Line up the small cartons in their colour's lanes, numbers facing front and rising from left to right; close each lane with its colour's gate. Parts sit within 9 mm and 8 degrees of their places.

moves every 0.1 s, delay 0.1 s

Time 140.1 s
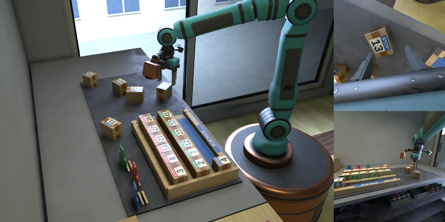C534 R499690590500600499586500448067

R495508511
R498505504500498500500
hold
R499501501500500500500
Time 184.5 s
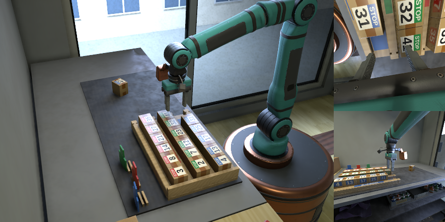C534 R505690538500600499411500455067

R446500556501493500500
R446501556501493500500
R446501556501492500500
R446500556501492501500
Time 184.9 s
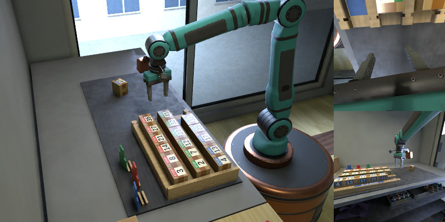C534 R486689558501600500415500447067

R446500555500493501500
R446501555500493501500
R446501555500493500500
R446501555501492500500
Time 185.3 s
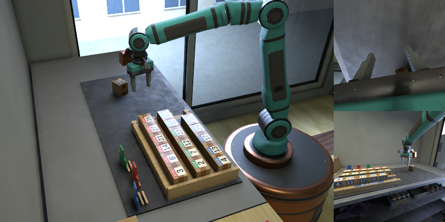C534 R467689578500600499420500439067

R448500554501493500500
R451500551501493501500
R458501544501494501500
R467501535
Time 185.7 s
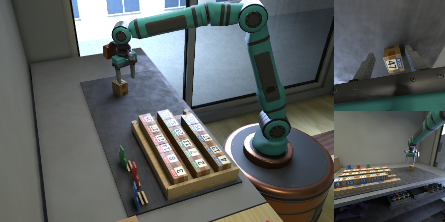C534 R449690596500600500426500432067

R478504523500497500500
R488506513
R495506506
hold
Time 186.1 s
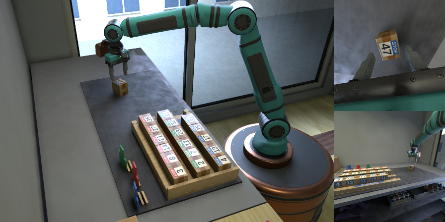C534 R443691603501600500428500431067

hold
R501500501
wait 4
R502499501
hold
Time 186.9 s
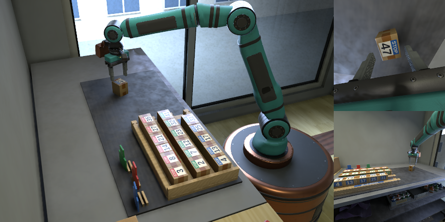C534 R443692603501600500428500431067

hold
hold
R501503501
R501506501
R500512500
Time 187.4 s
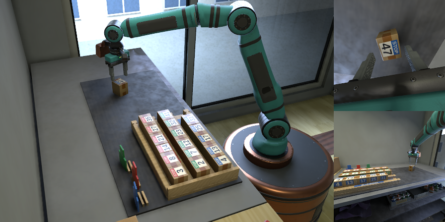C534 R443692603500600500428500431067

R500518500
R500522500
R500522501500500501500
R500517501
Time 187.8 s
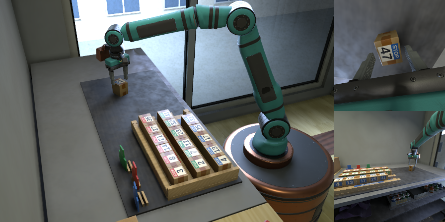C534 R443699602501600500428500431067

R500511501
R501506501
hold
hold
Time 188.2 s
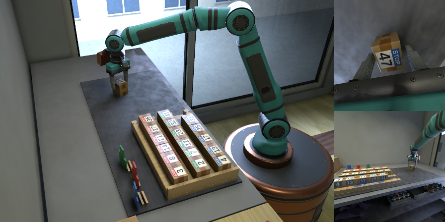C534 R443703603500600500428500431067

R500499501500500500481
hold
hold
hold
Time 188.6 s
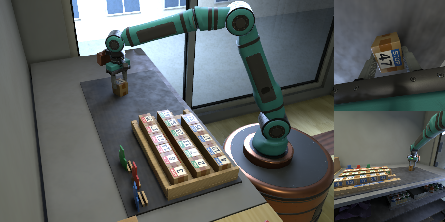C534 R443703603500600500428500431050

hold
R501500501500500500497
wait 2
R501492501500500500497
R501482500500500500497
R505464497500500500497
R511453491500501500497
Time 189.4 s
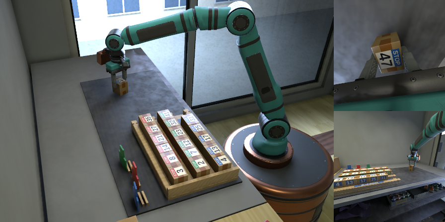C534 R443699602500600500428500431050

R523448481500503500497
R534455471500505500497
R547469461500507500497
R555484454500509500497
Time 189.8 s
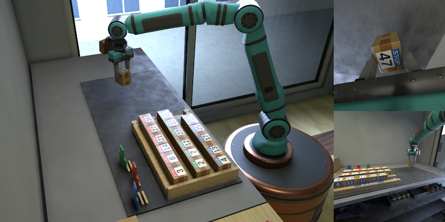C534 R452682594500600501425500434050

R560494449499509500497
R561499448499509500497
R561500448499509500497
R561501448500510500497
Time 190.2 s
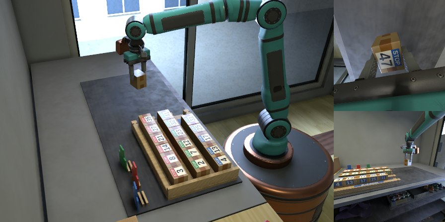C534 R473680576499600500418500443050

R561500447500510499497
R561501447499509499497
R560500448499509499497
R558501450499509500497
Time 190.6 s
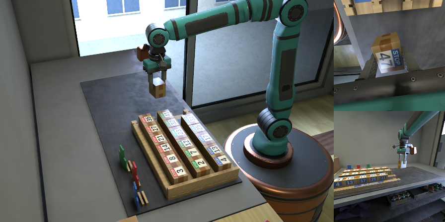C534 R495680556499600501412500453050

R551505455499508500497
R542511462499507499497
R529521474
R518529484500503499500
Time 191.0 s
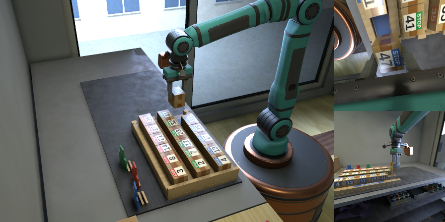C534 R514682540499600501407499463050

R508528493
R502522497
R499512500
hold
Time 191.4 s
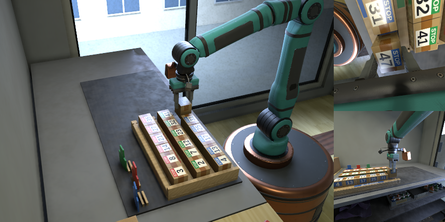C534 R517691537500600501407500464050

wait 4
R498501501
hold
R498501501
hold
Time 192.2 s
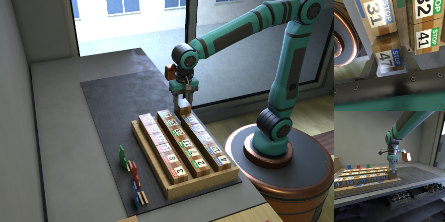C534 R517692537500600501407500464050

hold
R499505500
R500509499
R500516498
R501519496499499500500
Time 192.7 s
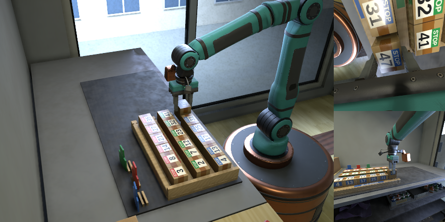C534 R517694536500600501407500464050

R501518496
R501512497
R500506499500500500500
hold
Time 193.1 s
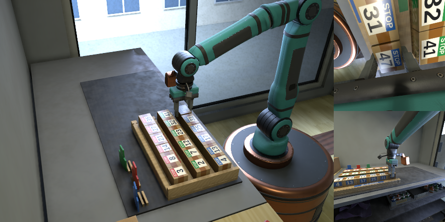C534 R517699535499600500407500463050

R499501501
hold
hold
R499501501500500500517
hold
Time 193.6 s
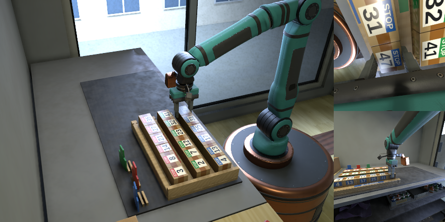C534 R517699535500600500407500463051

hold
hold
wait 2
R499496501
R499489501
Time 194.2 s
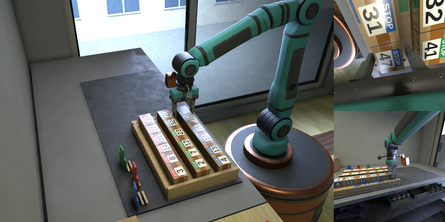C534 R517699535500600500407500463067

R499478501
R499467501
R498465498
R496473494
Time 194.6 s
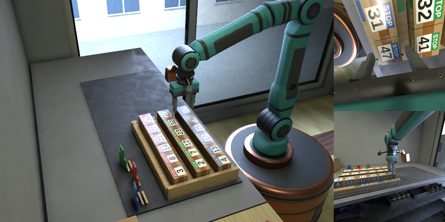C534 R517689535499600500407500463067

R490486484500500499497
R484495472500500499497
R476499457500500500497
R470500445
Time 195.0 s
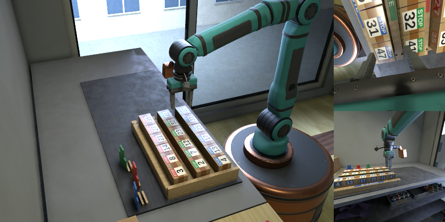C534 R512685525500600501407500463061

R466501437499500500497
R464501433
R463501432499500500497
R463500431
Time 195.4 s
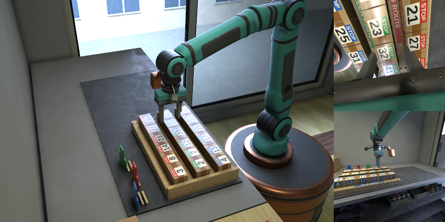C534 R500685502500600501407500463055

R463500431499501500497
R463500431
R464501432499500500497
R464500432499500500500
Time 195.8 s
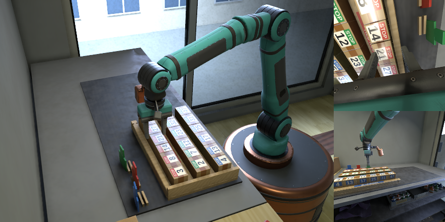C534 R486685476500600501407500464049

R467500437499500500497
R470500445
R478500458499500500497
R485499471
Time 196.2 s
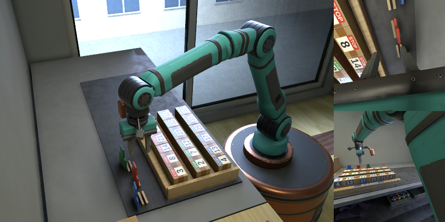C534 R475686455500600500407500464043

R492499484499500500497
hold
R499499499499500500497
hold
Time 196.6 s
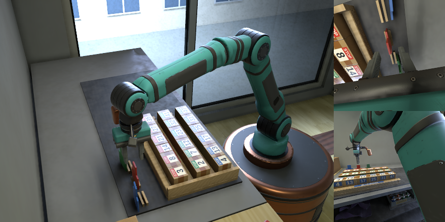C534 R472686451501600500407500464037

R501498501500500500497
R501499501
hold
hold
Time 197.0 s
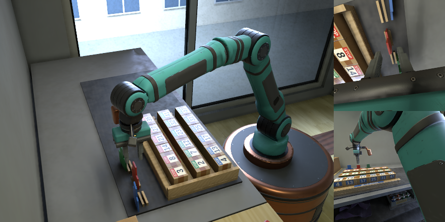C534 R472686451501600500407500464034

R501501501
R501505501
R502511501500501501497
R503516500
R502520500
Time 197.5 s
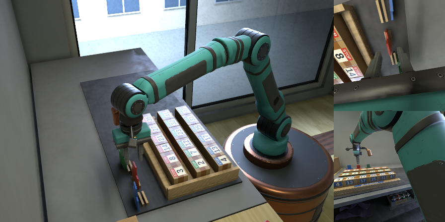C534 R472688451500600500406500465031

R502519501
R500514501
R501507501
hold
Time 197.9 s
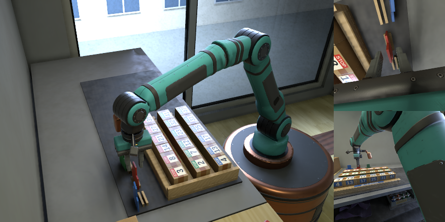C534 R473695450500600500406500465031

R501500501
hold
R501499501500500500469
hold
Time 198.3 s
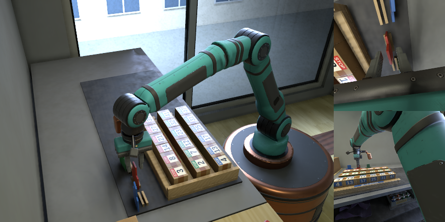C534 R473695450500600500406500465027

hold
hold
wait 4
R502498501
hold
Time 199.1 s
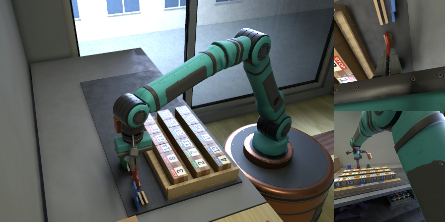C534 R473695450500600500406500465004

hold
hold
hold
R502491501
R502482502
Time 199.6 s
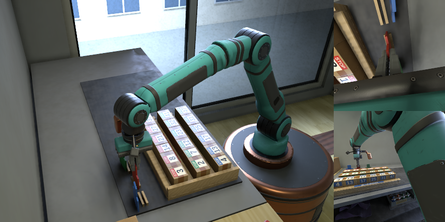C534 R473695450499600500406499465004

R502465506500498500500
R502453512500494500500
R502446525500486500500
R502449538500479500500
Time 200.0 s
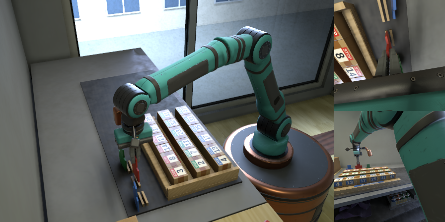C534 R473682453499600500408499460004

R502460555500469500500
R503474567501462500500
R503487576501458500500
R504495578501456500500
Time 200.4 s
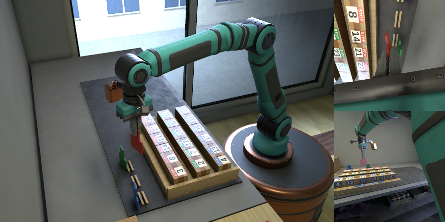C534 R474669473500600500431500427004

R503498579500456500500
R504499579500455500500
R503499579500455500500
R503499576501457501500
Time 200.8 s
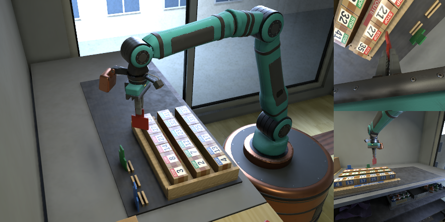C534 R476669501500600500481500402004

R503499567501462501500
R503499556501468500500
R501500539500477500500
R500500525500485500500
